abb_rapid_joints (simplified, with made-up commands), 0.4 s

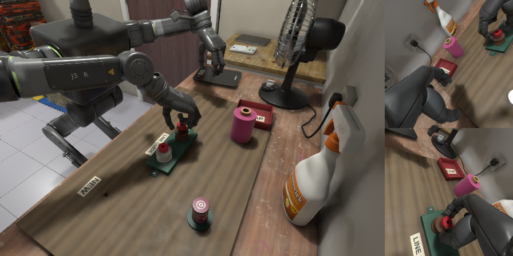R joints 130 46 -112 112 95 -48 24, 507 -113 80, 0 -1 -100, 73 68 0, 38, tips 15 21 124, 24 73 126, 6 73 125, -10 41 65, -22 39 59. L joints 107 51 -68 118 81 -84 42, 479 149 148, 0 0 -100, -90 43 0, 62, tips 15 -9 124, 24 -85 126, 6 -85 125, -10 -40 66, -21 -39 59. Torso joints 175. Base. Camera 742 -508 459, -34 68 -65, 89 46 2
T_ROB_R: MoveAbsJ [129.8,46.0,-112.4,111.5,94.6,-48.1,23.5], v10, fine, tool0;
T_ROB_R: g_MoveTo 37.5;
T_ROB_R: Set_thumb [15.1,20.7,124.1];
T_ROB_R: Set_index [23.9,73.1,125.8];
T_ROB_R: Set_middle [6.4,73.3,125.5];
T_ROB_R: Set_ring [-10.1,41.0,65.2];
T_ROB_R: Set_little [-21.5,39.4,59.3];
T_ROB_L: MoveAbsJ [106.6,51.0,-68.1,117.8,81.3,-84.1,42.1], v10, fine, tool0;
T_ROB_L: g_MoveTo 61.6;
T_ROB_L: Set_thumb [15.1,-8.7,124.4];
T_ROB_L: Set_index [23.7,-85.0,125.6];
T_ROB_L: Set_middle [5.8,-85.5,125.3];
T_ROB_L: Set_ring [-10.0,-40.3,65.8];
T_ROB_L: Set_little [-21.1,-39.2,59.3];
Set_torso [174.9];
Set_base [0.0,0.0,0.0];

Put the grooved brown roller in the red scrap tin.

T_ROB_R: MoveAbsJ [131.6,37.3,-111.9,116.9,74.4,-69.3,81.8], v100, fine, tool0;
T_ROB_R: g_MoveTo 37.6;
T_ROB_R: Set_thumb [15.2,20.6,124.2];
T_ROB_R: Set_index [23.9,73.8,125.7];
T_ROB_R: Set_middle [6.3,72.7,125.4];
T_ROB_R: Set_ring [-10.1,40.1,65.9];
T_ROB_R: Set_little [-21.4,39.4,59.9];
T_ROB_L: MoveAbsJ [106.3,51.0,-68.2,117.8,81.2,-83.9,42.0], v10, fine, tool0;
T_ROB_L: Set_thumb [15.3,-8.6,124.3];
T_ROB_L: Set_index [23.7,-84.8,125.6];
T_ROB_L: Set_middle [5.8,-85.3,125.3];
T_ROB_L: Set_ring [-10.1,-40.4,65.8];
T_ROB_L: Set_little [-20.7,-39.2,59.1];
Set_torso [175.7];
Set_base [-0.1,-0.1,0.0];
